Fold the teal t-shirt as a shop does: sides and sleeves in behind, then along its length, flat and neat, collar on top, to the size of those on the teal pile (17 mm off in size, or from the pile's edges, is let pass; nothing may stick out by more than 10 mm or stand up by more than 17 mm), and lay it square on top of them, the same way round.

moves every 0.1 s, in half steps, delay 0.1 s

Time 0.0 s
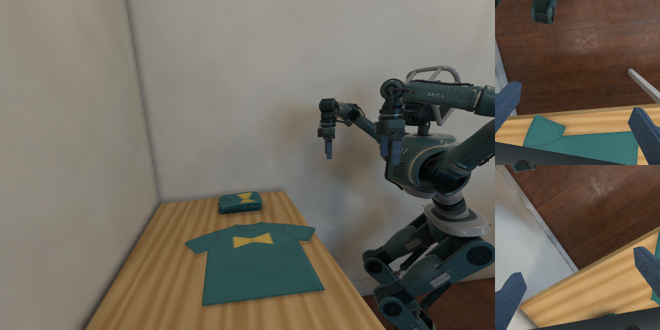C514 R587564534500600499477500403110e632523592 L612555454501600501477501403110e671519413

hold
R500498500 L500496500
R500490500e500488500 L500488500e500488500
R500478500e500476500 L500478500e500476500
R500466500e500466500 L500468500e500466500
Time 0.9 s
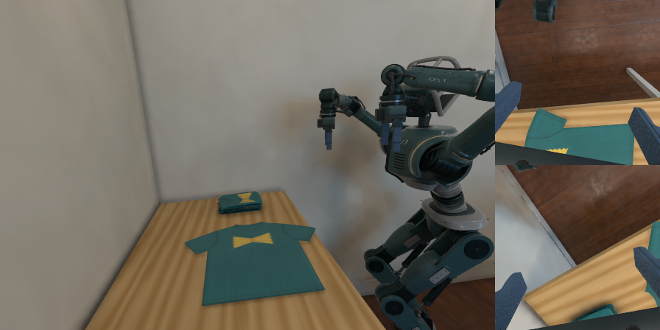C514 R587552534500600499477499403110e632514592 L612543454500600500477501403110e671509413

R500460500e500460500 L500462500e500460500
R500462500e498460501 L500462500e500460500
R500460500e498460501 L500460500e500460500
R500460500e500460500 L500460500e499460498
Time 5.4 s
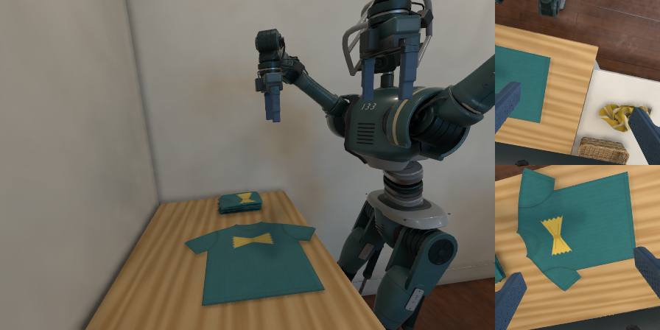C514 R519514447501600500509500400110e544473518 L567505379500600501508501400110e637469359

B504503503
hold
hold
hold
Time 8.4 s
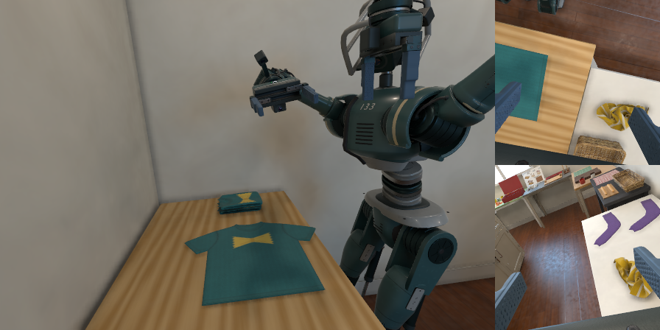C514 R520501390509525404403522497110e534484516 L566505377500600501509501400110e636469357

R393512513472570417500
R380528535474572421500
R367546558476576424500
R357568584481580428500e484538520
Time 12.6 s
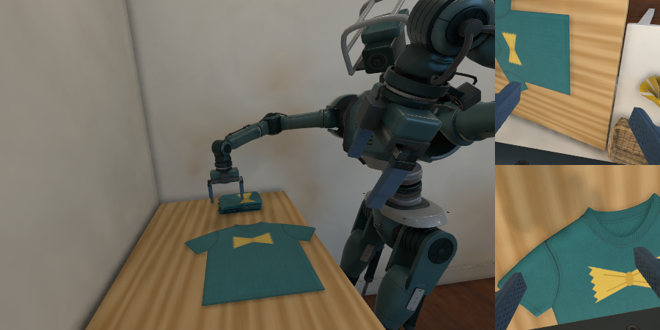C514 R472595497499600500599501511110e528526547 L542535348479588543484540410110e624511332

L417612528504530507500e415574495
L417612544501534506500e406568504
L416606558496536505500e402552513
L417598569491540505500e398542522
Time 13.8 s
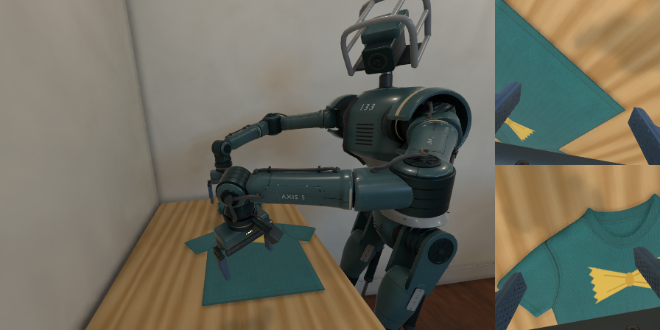C514 R472595497500600500599500511110e528527547 L494591386505595530414520453110e564536349

L461516542476534511500e450482546
L465510536477530508500e458480544
L470506528480526509500e464482538
L475502521483522507500
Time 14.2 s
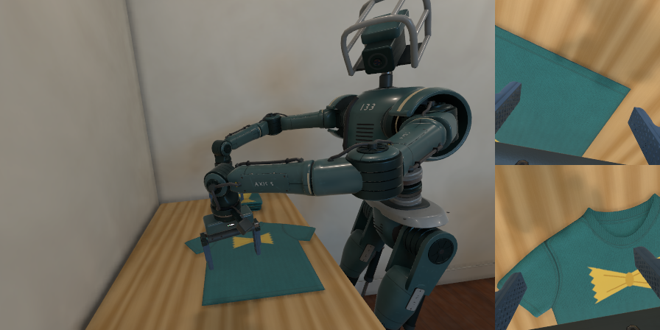C514 R472595497500600500599500511110e528527547 L486595395504599512403507475110e552533360

L481500515487518505500
L486500512490512503500
L492500507495506503500
L497498502498502501500
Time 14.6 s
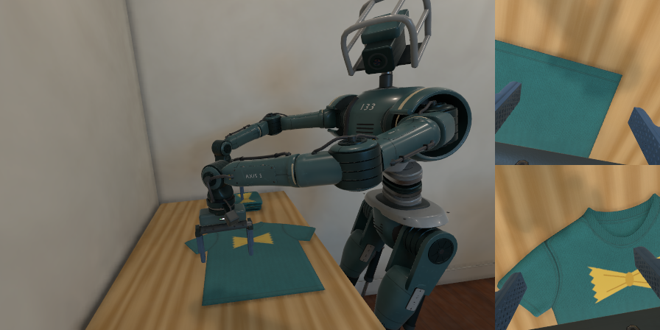C514 R472595497500600500599500511110e528526547 L481595399501600501401501488110e548531366

hold
L500500500
hold
R500500500500500500496 L500502500500500500496
R500506500 L500506500
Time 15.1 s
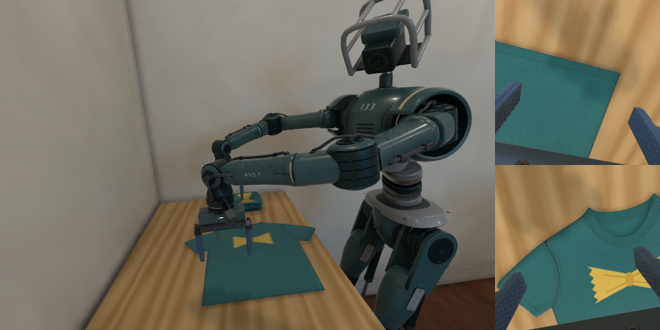C514 R472595497500600500599500511110e528526547 L481595399500600500401500489110e547531366

R498512501500500500490 L500512500500500500489
R497522499 L500522500
R497532499500502500485 L500532500500502500485
R497542499 L500542500e500510504
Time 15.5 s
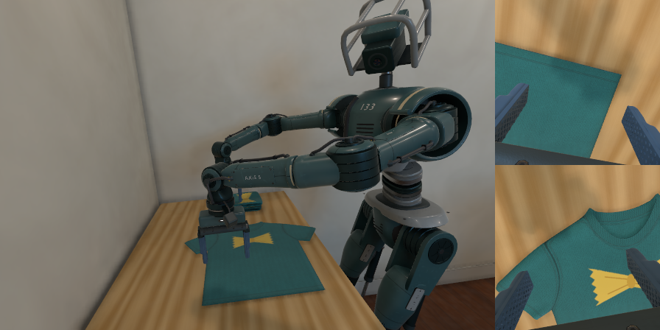C514 R472598497500600500599500511096e528528546 L481598399500600500401500489096e547532366

R496546500500500500480 L500548500500500500480e498514508
R496550500 L497550499
R495552498500502500480 L500552500500502500480
R496552497 L500552500
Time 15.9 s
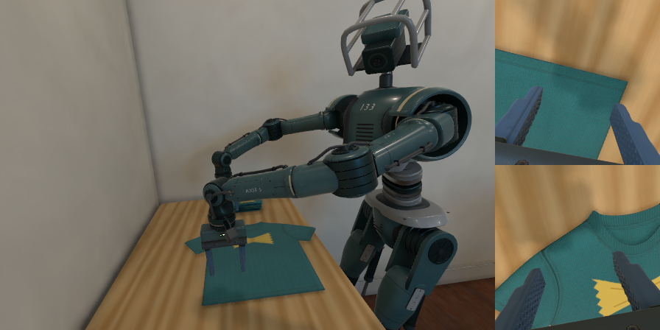C514 R471608497500600500600500510067e527533543 L481608399500600500401500490068e547536368

R497550499500502500485 L500552500500502500485
R496544500 L500544500
R496536500500500500494 L500538500498500501494
R497526499 L500526500
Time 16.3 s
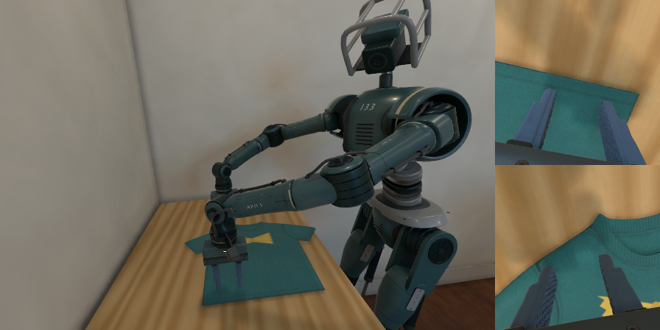C514 R470619497500600500600500508044e528539539 L481619399500600500400500491044e546542371

R499518498 L500518500500500500500
R500510500 L500508500
hold
hold
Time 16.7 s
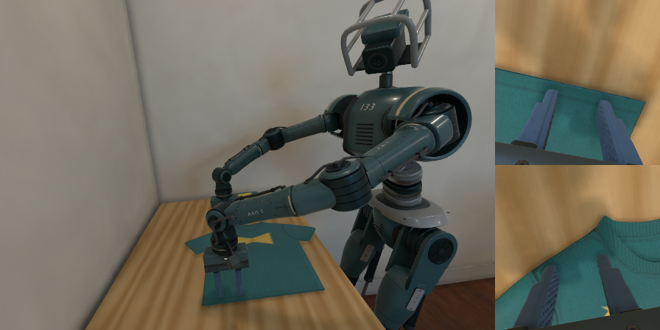C514 R470623497500600500600500509040e528542537 L480623399500600500400500491040e546544373

hold
L500502500
R500504500 L500504500
R500506500 L500506500
R500508500 L500508500
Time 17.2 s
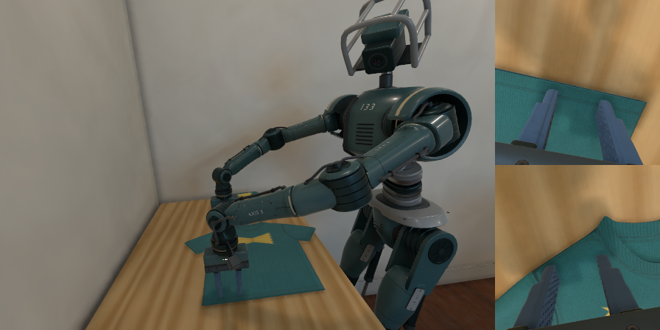C514 R470623497500600500600500509040e528542537 L481623399500600500400500491040e546544373

R499506498 L500508500
R499506498 L500508500
R500508500 L500506500
R500508500 L500506500
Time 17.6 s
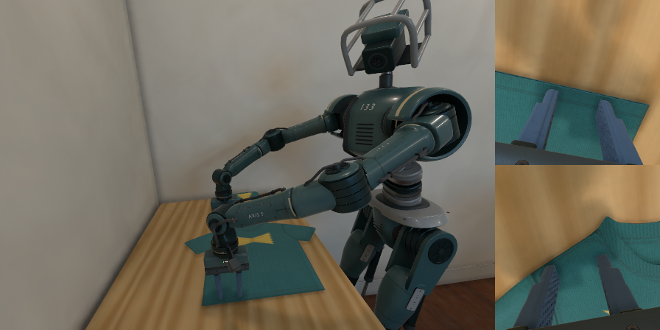C514 R470625497500600500600500509040e528543537 L481625399500600500400500491040e546545373

R500508500 L500506500
R500506500 L500508500
R500506500 L499508498
R500506500 L500506500
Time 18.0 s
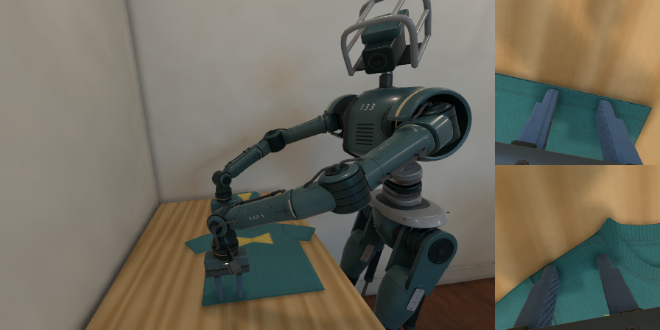C514 R470626497500600500600500509040e528544536 L480626399500600500400500491040e546546374

R500508500 L500506500
R500510500 L500508500
R500500500 L500500500
hold
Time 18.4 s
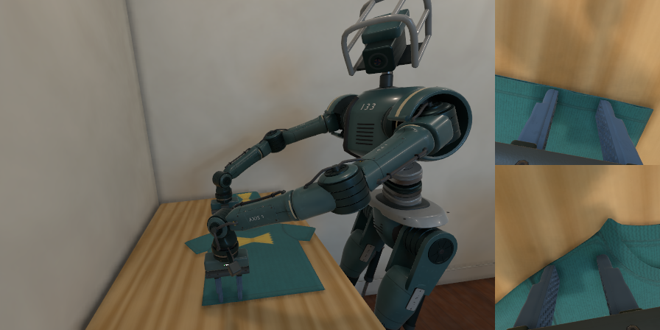C514 R470627497500600500600500509040e528544535 L480627399500600500400500491040e546546375

hold
hold
hold
hold
hold
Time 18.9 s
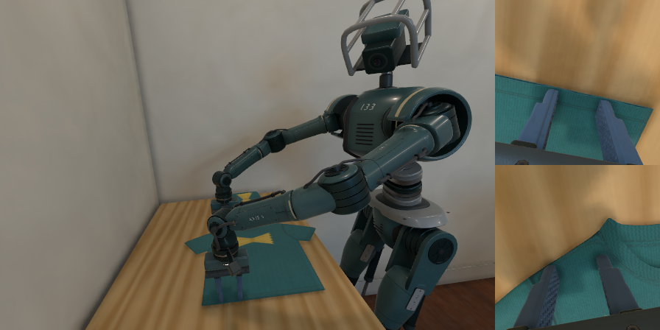C514 R470627497500600500600500509040e528544536 L480627399500600500400500491040e546546374

R501502502
R501504502 L500504500
L500506500
R500506500
L500506500
R500508500
L500508500
hold
R501506502499500498496 L500508500500500500496
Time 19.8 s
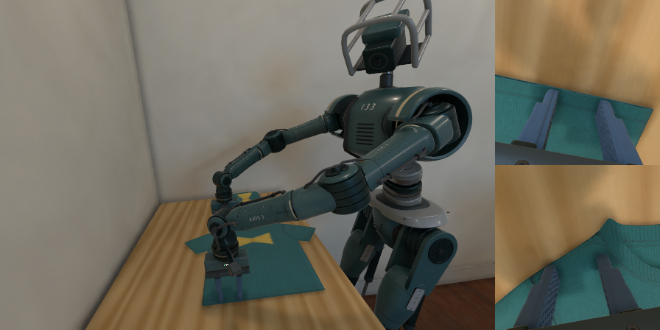C514 R470627497500600500600500509040e528545535 L480627399500600500400500491040e546546375

hold
R500508500 L502508499502500499497
R500508500502500499497
R500508500502500499490
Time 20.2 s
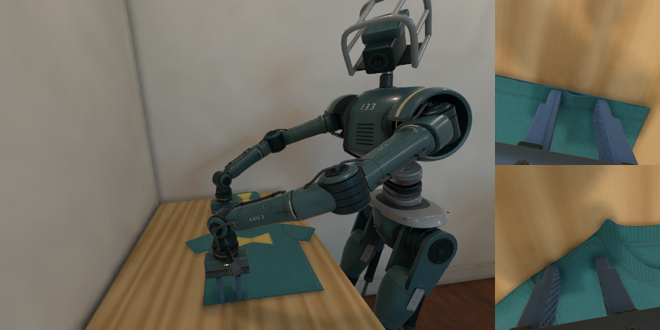C514 R470627497500600499600500508036e528545536 L480627399500600500400500491034e546546374

hold
R503508501500500500505 L500508500500500500497
hold
hold
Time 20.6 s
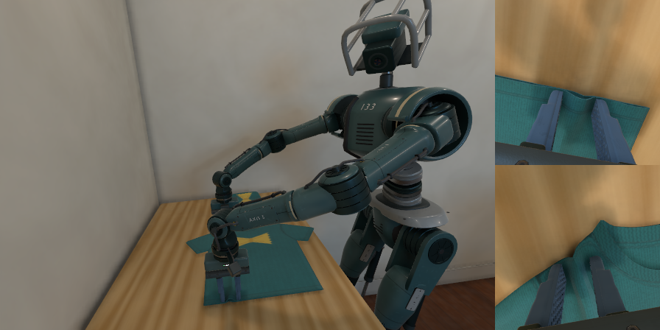C514 R470627497500600500600501508029e528545536 L480627399500600500400500491031e546547374

hold
R501508502501500497496 L502508499499500498496
hold
L500508500500500500497
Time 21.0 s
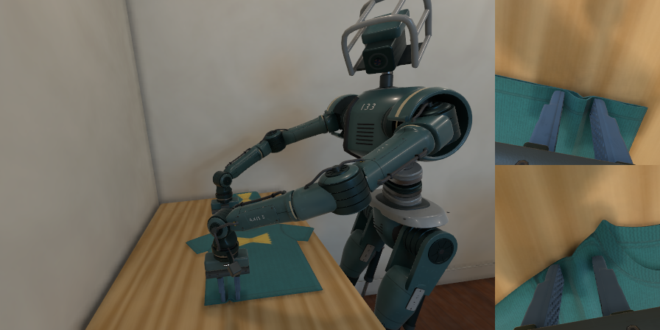C514 R470627497500600499600500508029e528545536 L480627399500600500400500491027e546547374

R501508502502500499497
R501508502502500499495 L500506500500500500497
L500508500
hold
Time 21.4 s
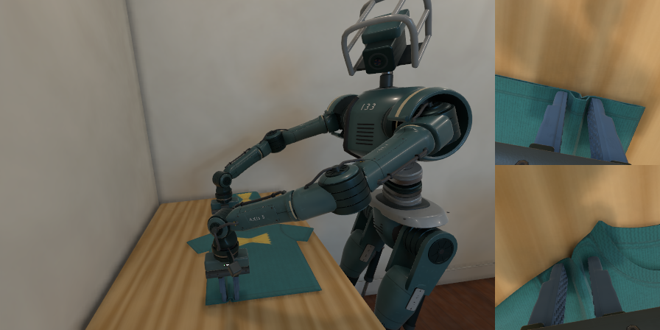C514 R470627497500600500600500508023e528545536 L480627399499600500400499491022e546546374

hold
R501508502500500500495 L502508499500500500496
hold
L499508498499500498497
hold
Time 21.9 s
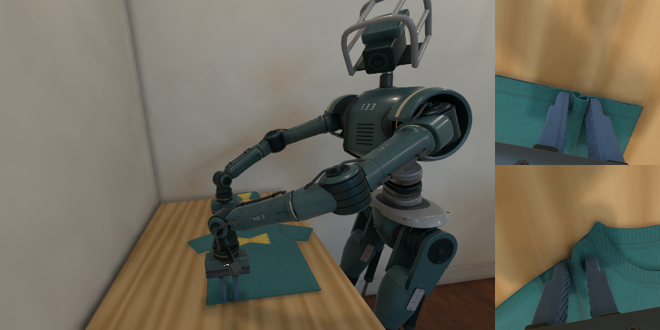C514 R470627497499600499600501508018e528545536 L481627399499600500400499491018e547546374

R500508500502500499495 L500508500500500500497
hold
hold
hold
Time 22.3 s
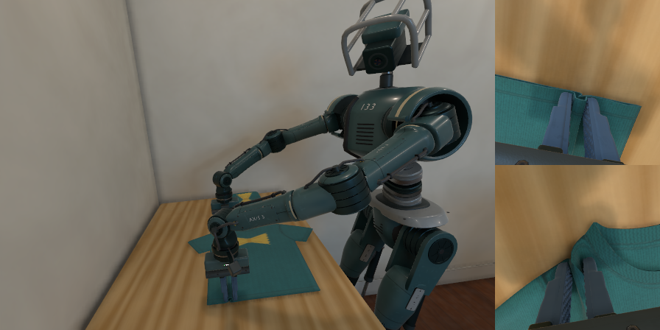C514 R470627497500600500600500508014e528545536 L480627399499600500400499491014e546546374

R501508502499500498496 L502508499502500499496
hold
R501508502502500499497
hold
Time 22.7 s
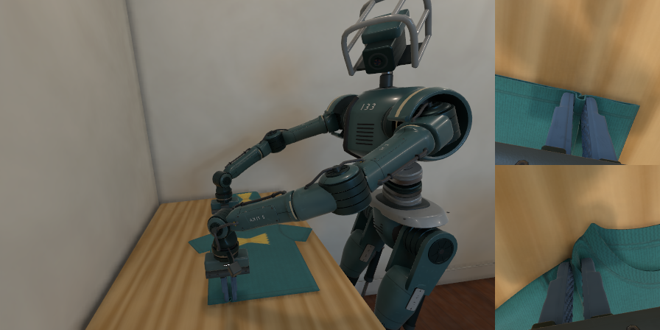C514 R470627497500600499600500508007e528545536 L480627399499600501400499491010e547547374

L500508500499500498497
hold
hold
hold
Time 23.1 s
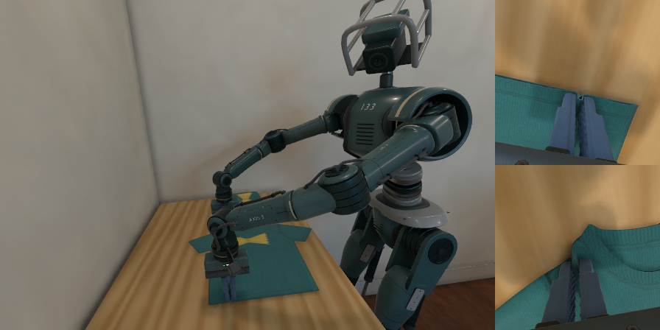C514 R470627497500600500600500508007e528545536 L480627399500600500400500491006e546547375

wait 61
R501506502
R500504500500500500500 L500504500
R498498501 L499500498501502502500
R498490501501500502500 L499492498499500503500
R497480502500500504495 L497482499500500504500
R496472500 L496472500500500504500
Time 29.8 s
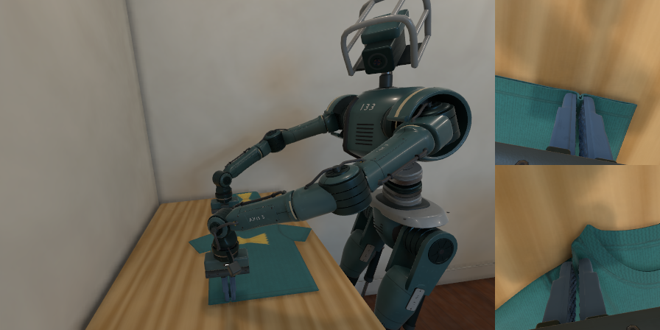C514 R470626497499600500600501508006e528544537 L480626399499600500400499491005e547546373

R496470500498500505500 L493466499498500505500
R496468500498500505500 L493466499498500505500
R494466501500500504500 L495466498500500504500
R493466499501500506500 L495466498500500504500
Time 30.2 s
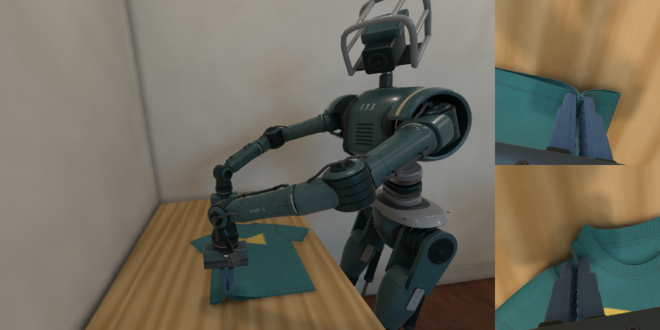C514 R469619497496600499600505508004e528541541 L479620399495600499400495492005e547543370

R495468498499500507500 L495468498498500505500
R496472500 L496472500498500505500
R497476502499500503500 L497476499500500504500
R497484499 L497482499
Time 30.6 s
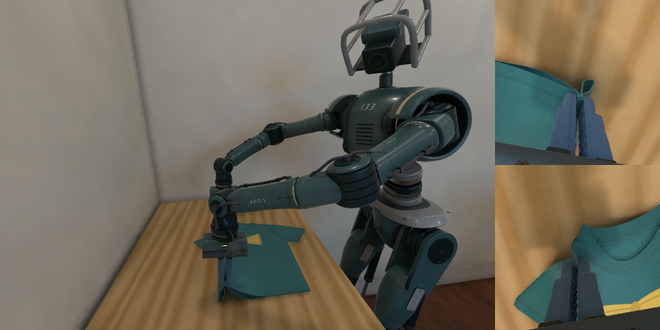C514 R468612497492600499599508508004e528537543 L478613399491600499401491492005e548540367

R499490498501498502500 L499490498
L498496501
R498500501501500502500 L500498500498500501500
L500500500
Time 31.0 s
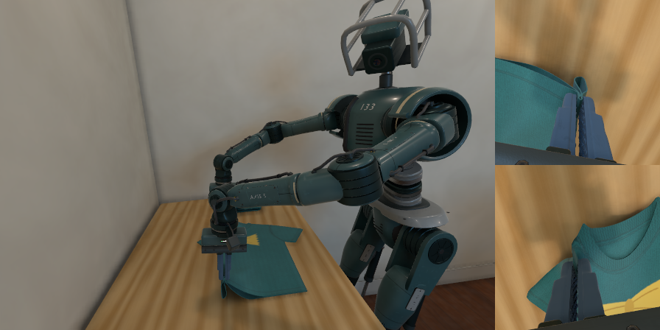C514 R467610497490600499599510509004e528536544 L478610399490600499401490492005e549539366

R501500502
hold
R500500500
hold
